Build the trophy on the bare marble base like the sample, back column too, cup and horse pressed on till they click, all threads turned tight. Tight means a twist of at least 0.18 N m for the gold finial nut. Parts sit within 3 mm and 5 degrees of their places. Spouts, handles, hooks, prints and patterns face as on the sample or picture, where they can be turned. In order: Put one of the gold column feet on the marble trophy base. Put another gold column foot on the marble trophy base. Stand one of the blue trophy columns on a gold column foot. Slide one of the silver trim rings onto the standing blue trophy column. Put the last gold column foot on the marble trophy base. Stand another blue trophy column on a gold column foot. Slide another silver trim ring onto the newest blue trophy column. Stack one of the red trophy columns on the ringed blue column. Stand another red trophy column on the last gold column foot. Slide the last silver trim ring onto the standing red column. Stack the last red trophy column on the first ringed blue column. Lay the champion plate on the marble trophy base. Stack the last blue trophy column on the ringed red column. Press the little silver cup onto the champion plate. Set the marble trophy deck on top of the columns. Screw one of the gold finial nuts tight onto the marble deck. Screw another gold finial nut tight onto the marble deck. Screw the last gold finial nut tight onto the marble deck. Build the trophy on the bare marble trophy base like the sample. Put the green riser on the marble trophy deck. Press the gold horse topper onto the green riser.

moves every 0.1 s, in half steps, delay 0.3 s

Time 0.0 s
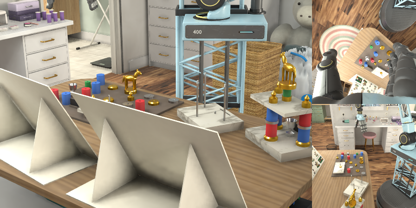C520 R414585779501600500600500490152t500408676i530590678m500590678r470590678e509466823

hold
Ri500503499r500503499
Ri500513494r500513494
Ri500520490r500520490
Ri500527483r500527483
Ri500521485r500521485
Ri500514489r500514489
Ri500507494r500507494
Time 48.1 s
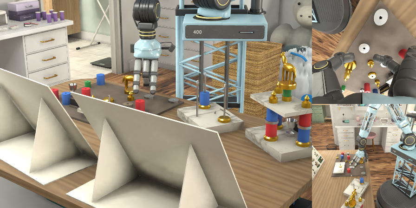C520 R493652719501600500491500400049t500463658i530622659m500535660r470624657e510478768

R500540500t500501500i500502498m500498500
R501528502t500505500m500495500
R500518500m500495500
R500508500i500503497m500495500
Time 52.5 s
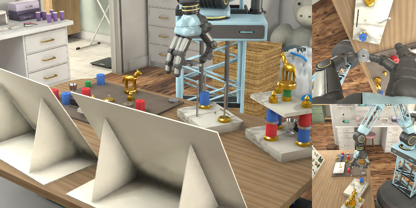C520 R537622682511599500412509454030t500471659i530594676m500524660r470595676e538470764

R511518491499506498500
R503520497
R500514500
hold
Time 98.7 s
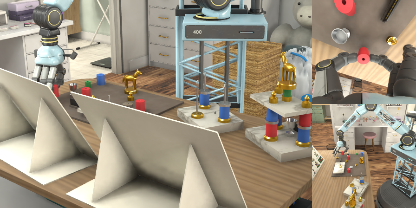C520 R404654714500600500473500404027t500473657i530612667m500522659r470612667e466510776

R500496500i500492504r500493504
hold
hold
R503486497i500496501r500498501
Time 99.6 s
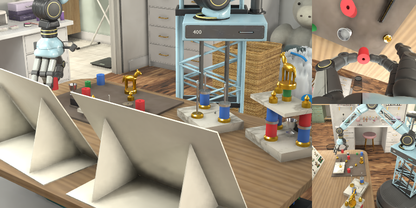C520 R404647713500600500473500404026t500473657i530595676m500522659r470598675e469505778

R604478451
R605478450500496500500
R605478450e547468480
R604478449502496499500
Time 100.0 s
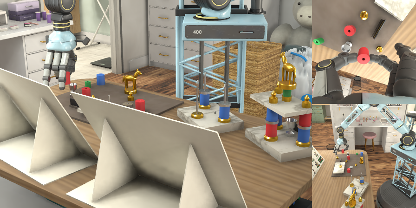C520 R417641708500600500474500403026t500473657i530594676m500522659r470598675e478497775

R602478450
R602478450499496498500
R604476451499496498500
R604478451
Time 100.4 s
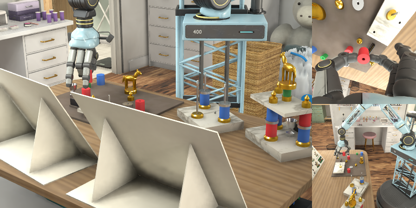C520 R441636697499600500477500403026t500473657i530594676m500522659r470598675e489489770

R605480450502496499500
R605478450500496500500
R604476451500496500500
R602478450e541490483
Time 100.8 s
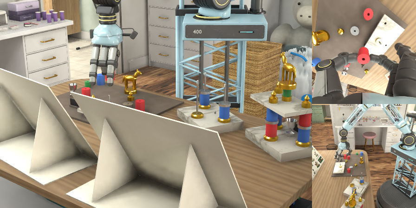C520 R460631688500600500479500402026t500473657i530594676m500522659r470598675e500484766

R602480450499496498500
R602478450499496498500
R605476450500496500500
R605478450502496499500
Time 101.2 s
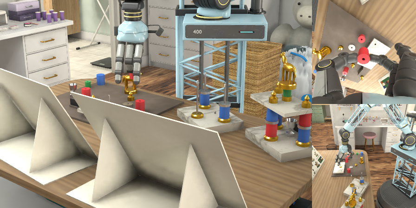C520 R485626677499600500482500402026t500473657i530594676m500522659r470598675e510481761

R604478451
R604478451499496498500
R605478450
R604480449500496500500
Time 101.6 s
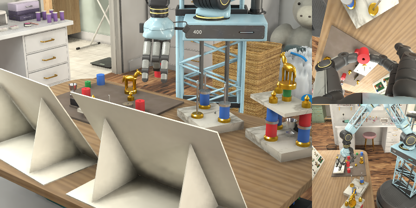C520 R504623668499600500484500401026t500473657i530594676m500522659r470598675e520480757

R602480450500496500500
R604482451499496498500e533510471
R602482453499496498500e532512469
R594486455e532514467
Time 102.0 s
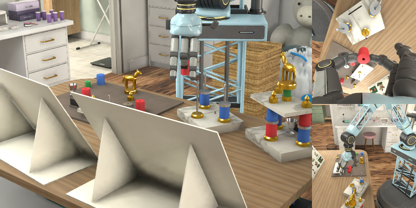C520 R528617657499600500487500401026t500473657i530594676m500522659r470598675e529480752

R575506464500498500500e526518466
R553524475
R526530488
R509526495
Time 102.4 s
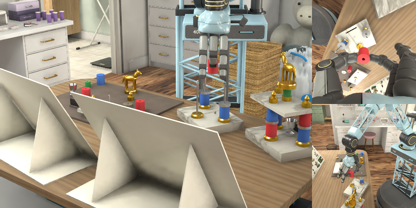C520 R547614648500600500489500401026t500473657i530594676m500522659r470598675e536482745

R500514500
R498506501
hold
hold
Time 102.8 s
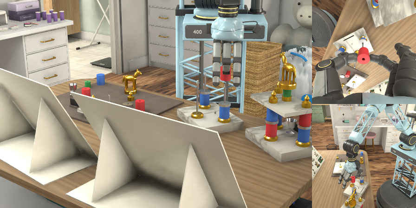C520 R557619644499600500490500401026t500473657i530594676m500522659r470598675e539486740

hold
R501506504500498500500
R501514507
R501518507
R500518503
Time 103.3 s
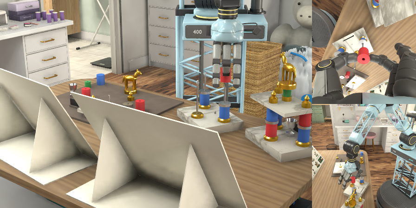C520 R556620644500600500490500401026t500473657i530594676m500522659r470598675e539486740

hold
hold
hold
hold
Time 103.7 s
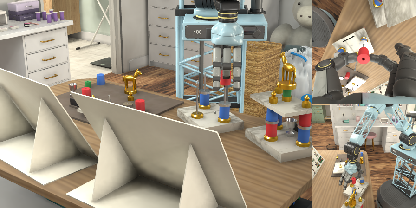C520 R557623645500600500491500400026t500473657i530594676m500522659r470598675e539487739

hold
R500510500
R500524500
R500544500
R500556500
R500554500
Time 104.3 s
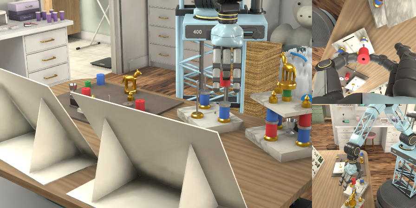C520 R557624645500600500491500400026t500473657i530594676m500522659r470598675e539487738

R500544500t500506498m500489496
R500528500t500502499m500496499
R500518503t500499500m500499500
Rm500500499
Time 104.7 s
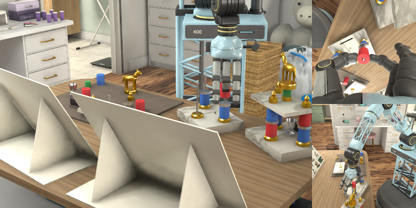C520 R557635645500600500491500400026t500473657i530594676m500522659r470598675e538492734

R500500500t500499500m500501499
R500498500t500499500
Rt500497500i500502499m500503500r500502499
Rt500493501i500511495m500507500r500510494
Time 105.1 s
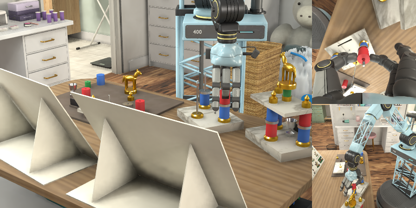C520 R557639645500600500491500400029t500471658i530594676m500524660r470598675e538493732

Rt500494500i500520489r500516490
Rt500498500m500504500r500516490
Ri500515490r500516489
R500498500i500511492r500511491
R500488500i500509493r500507494
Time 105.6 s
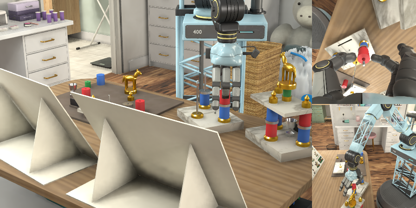C520 R557639645500600500491500400040t500466658i530604671m500530660r470606671e538493732

R500470500i500506495r500504496
R500442500
R500420500i500502498
R497408503r500501499e496464544
